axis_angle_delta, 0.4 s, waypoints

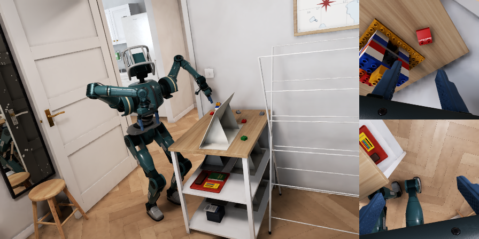R 409 -255 997, 0 0 -100, 0 -100 0, 110. L 207 523 895, 5 32 -95, -84 53 13, 52. Base. Camera 1716 -1081 1531, -73 60 -33, 67 73 -17

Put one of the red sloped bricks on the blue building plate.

right position: 0.0 0.0 0.0
left position: -1.8 -0.2 -7.5; rotation: 0.42 -0.41 0.81 28.7
base: 0.0 0.0 0.0
